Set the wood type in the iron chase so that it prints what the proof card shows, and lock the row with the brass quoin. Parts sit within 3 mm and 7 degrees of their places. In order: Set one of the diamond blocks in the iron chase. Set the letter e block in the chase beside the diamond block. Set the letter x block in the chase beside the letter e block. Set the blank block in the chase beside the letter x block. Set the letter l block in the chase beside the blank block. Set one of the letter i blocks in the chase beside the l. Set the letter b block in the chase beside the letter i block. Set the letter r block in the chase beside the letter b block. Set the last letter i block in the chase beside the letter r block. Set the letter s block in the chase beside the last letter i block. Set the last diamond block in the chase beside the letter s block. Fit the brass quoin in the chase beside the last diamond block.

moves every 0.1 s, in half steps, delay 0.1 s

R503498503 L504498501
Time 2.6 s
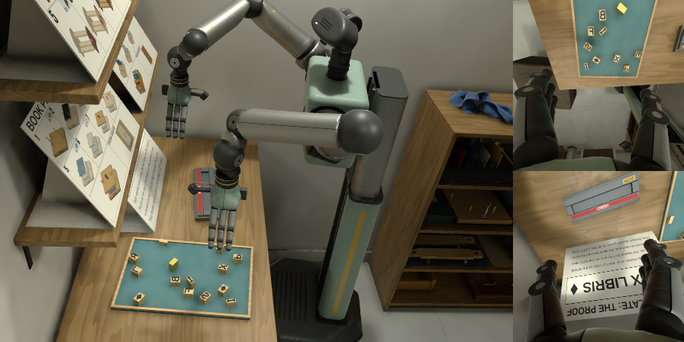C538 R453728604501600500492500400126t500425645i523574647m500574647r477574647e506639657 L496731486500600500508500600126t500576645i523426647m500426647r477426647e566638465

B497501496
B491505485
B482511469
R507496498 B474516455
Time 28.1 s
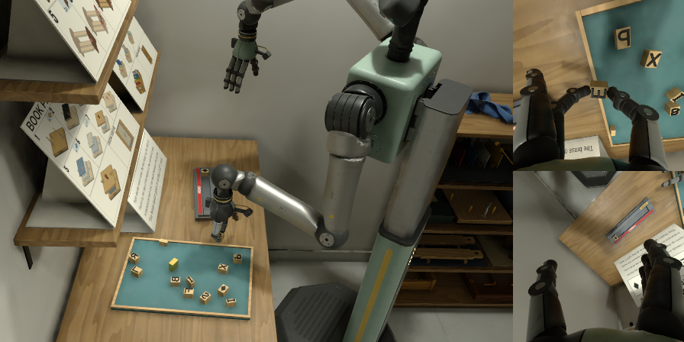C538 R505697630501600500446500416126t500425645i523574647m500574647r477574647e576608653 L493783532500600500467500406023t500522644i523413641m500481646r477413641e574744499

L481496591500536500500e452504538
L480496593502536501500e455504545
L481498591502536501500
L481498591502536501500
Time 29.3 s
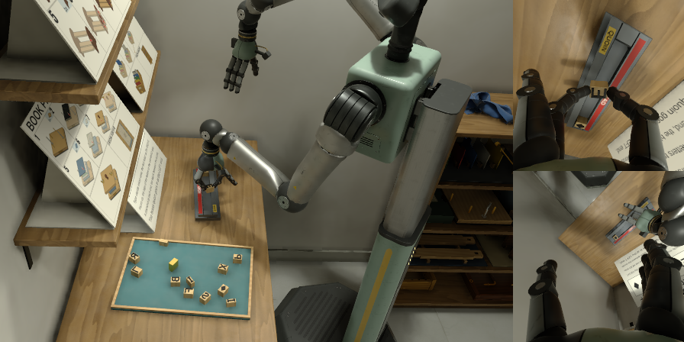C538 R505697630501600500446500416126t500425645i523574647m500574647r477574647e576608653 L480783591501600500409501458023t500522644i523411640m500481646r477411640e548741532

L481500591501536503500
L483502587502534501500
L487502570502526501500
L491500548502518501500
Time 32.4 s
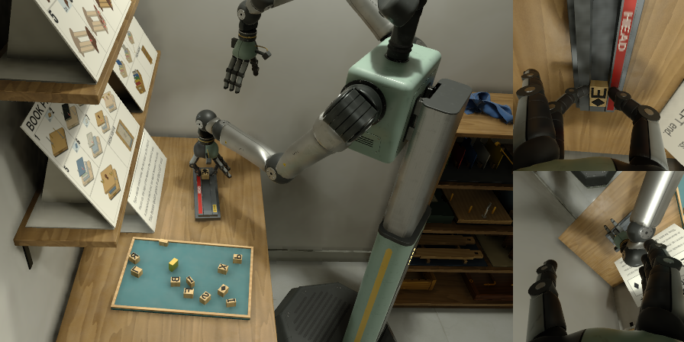C538 R505697630501600500446500416126t500425645i523574647m500574647r477574647e576608653 L474791617500600500401500489027t500523644i523411640m500479646r477411640e539731553

Lm500497500
Li500495496m500497500r500494496
L501486498500498500500i500491493
L501464496r500489491
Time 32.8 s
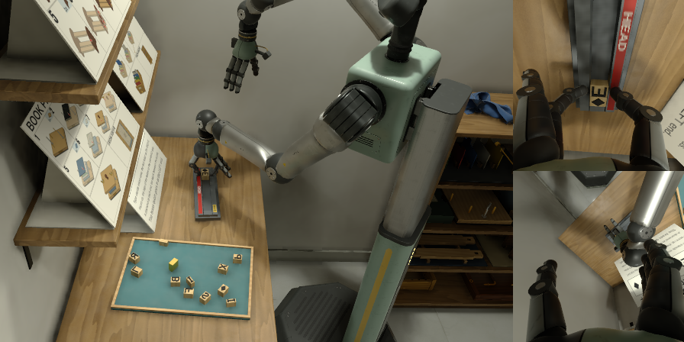C538 R505697630501600500446500416126t500425645i523574647m500574647r477574647e576608653 L475791617500600500401500488034t500527645i523410639m500476646r477409639e539731553

L505456481500488500500r500492493
L514466452500468500500i500495496m500499501r500493494
L518480428500452500500t500501501i500496497r500494495
L520490418498444499500t500501500i500496497r500494495
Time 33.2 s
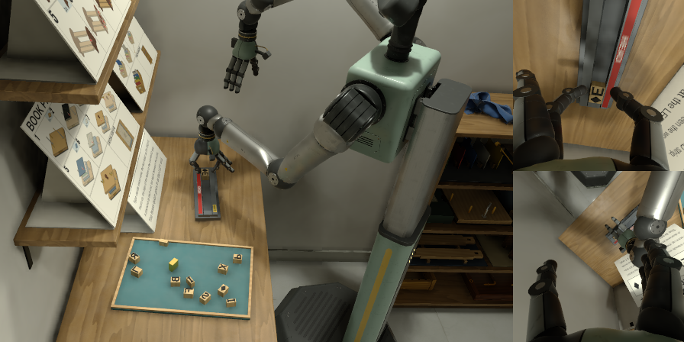C538 R505697630501600500446500416126t500425645i523574647m500574647r477574647e576608653 L476783610500600501404500472035t500527645i523405636m500474646r477405635e541734549

L520498416498442499500i500496497r500494495e511522440
L520500416498440499500i500496496
L520500418500442500500t500501500i500496496m500499500r500496496
L520500418501442498500
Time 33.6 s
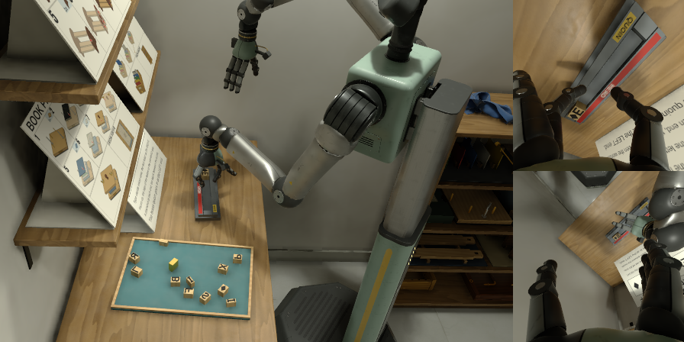C538 R505697630501600500446500416126t500425645i523574647m500574647r477574647e576608653 L480783592500600500425500434036t500528645i523402633m500474647r477399631e545740535

L520498418499442497500
L520498418498442499500i500493494r500496497
L520498416498442499500r500496496
L520498418498444499500i500496496e513504437
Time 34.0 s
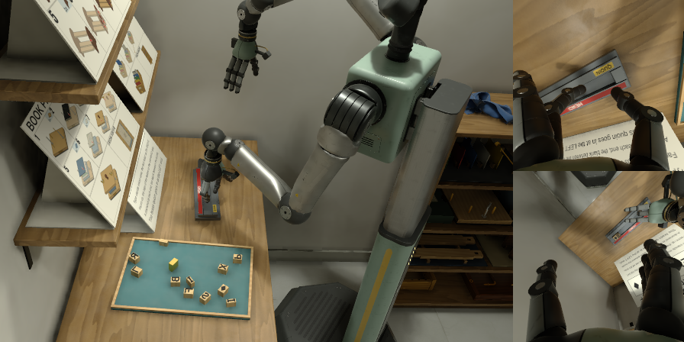C538 R505697630501600500446500416126t500425645i523574647m500574647r477574647e576608653 L483783574500600501460501408038t500528645i523401632m500473647r477399631e549743520

L520500418498442499500r500499499e513500437
L520500418501442498500e516498440
L520500418501442498500t500501500m500499500e519496443
L520500418498442499500e521496444
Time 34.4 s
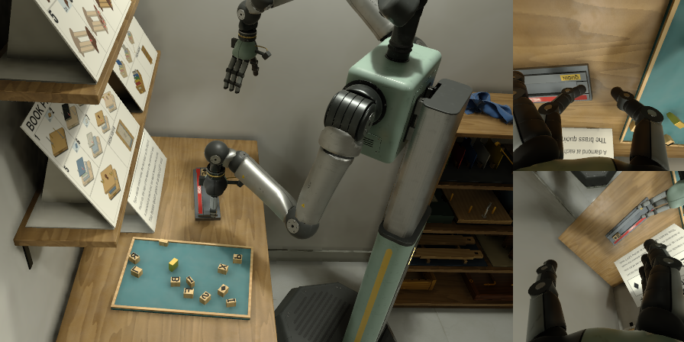C538 R505697630501600500446500416126t500425645i523574647m500574647r477574647e576608653 L487783556500600501503501400038t500528645i523398629m500473647r477397629e553743506

L522500418498442499500i500499500e524494447
L522500418498442499500
L520500418498442499500
L520500418498442499500
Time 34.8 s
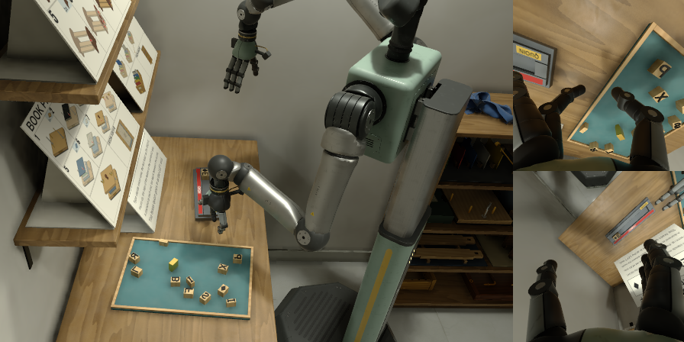C538 R505697630501600500446500416126t500425645i523574647m500574647r477574647e576608653 L491783538500600501546501411039t500529645i523397629m500472647r477397629e559742494

L520500418500444500500
L521502420500444500500e527488463
L521502420498442499500e527488467
L520500418498442499500e538496484
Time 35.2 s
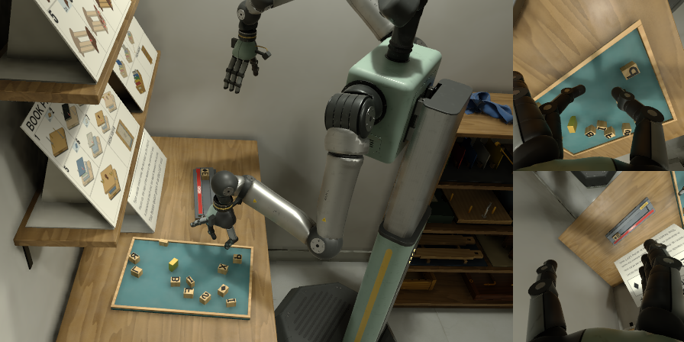C538 R505697630501600500446500416126t500425645i523574647m500574647r477574647e576608653 L494784520500600501579501439039t500529645i523397629m500472647r477397629e567740485

L518500428498450499500e536500494
L516500446498462499500e522498493
L510500467500476500500e509496493
L506500485500490500500e501498498
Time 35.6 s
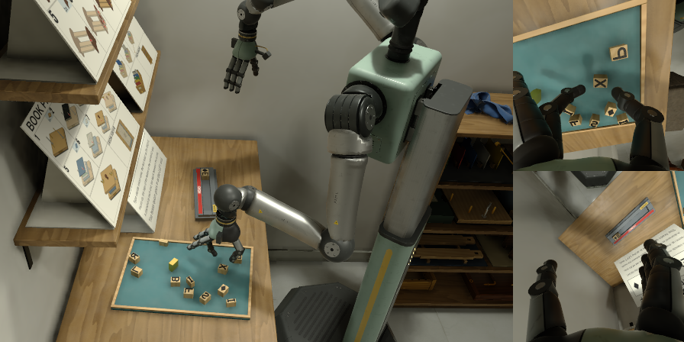C538 R505697630501600500446500416126t500425645i523574647m500574647r477574647e576608653 L497784506500600501595500469039t500529645i523397629m500472647r477397629e574739482

hold
hold
hold
hold
hold
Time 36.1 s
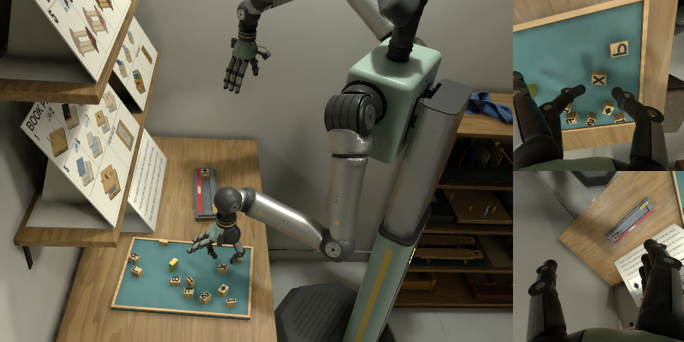C538 R505697630501600500446500416126t500425645i523574647m500574647r477574647e576608653 L498784505500600500596500471039t500529645i523397629m500472647r477397629e575739482

L503498503
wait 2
L504498501
hold
L504500501
L502512501
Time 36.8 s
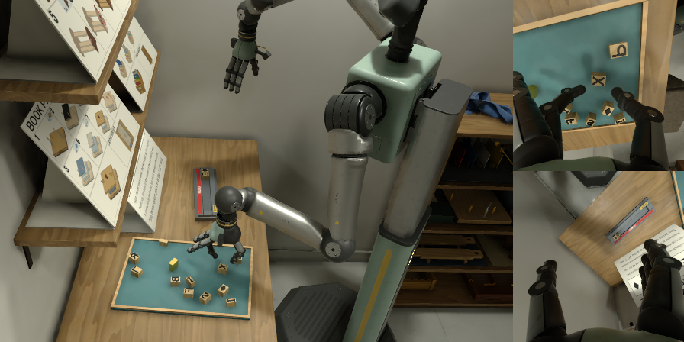C538 R505697630501600500446500416126t500425645i523574647m500574647r477574647e576608653 L498784505500600500596500471039t500529645i523397629m500472647r477397629e575739482

L502526501500498500500
L502530501
L504528500t500499500m500502500
L503524499t500495500m500506499
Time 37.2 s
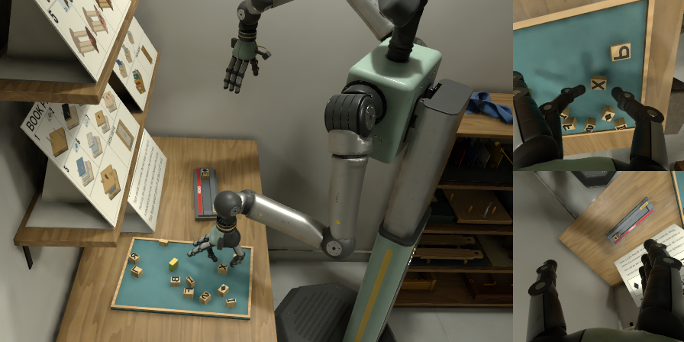C538 R505697630501600500446500416126t500425645i523574647m500574647r477574647e576608653 L498789505500600501596500472039t500529645i523397629m500472647r477397629e576740486

L502522501
L502514501m500506500
L502506501t500496500m500504500
L502500501t500496500m500504500
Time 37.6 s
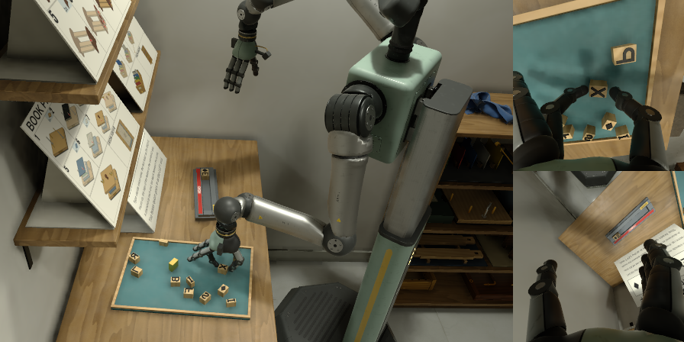C538 R505697630501600500446500416126t500425645i523574647m500574647r477574647e576608653 L498794505500600501596500471030t500525645i523397629m500478646r477397629e578742491

Lt500498500
Lt500494498i500503502m500509497r500503503
Lt500491497i500506505m500515494r500506505
L503494499t500489496i500506505m500517493
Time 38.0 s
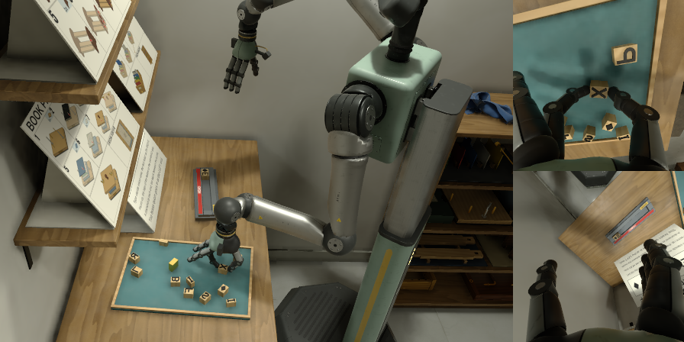C538 R505697630501600500446500416126t500425645i523574647m500574647r477574647e576608653 L498794505500600500596500471024t500523645i523399630m500481646r477398630e578742491

L503474499t500489496i500506505m500517494r500506505
L500454504i500506505m500516495r500506505
L498446523500498500500t500489497i500507505r500506505e469482450
L492450546500494500500i500507505r500507505
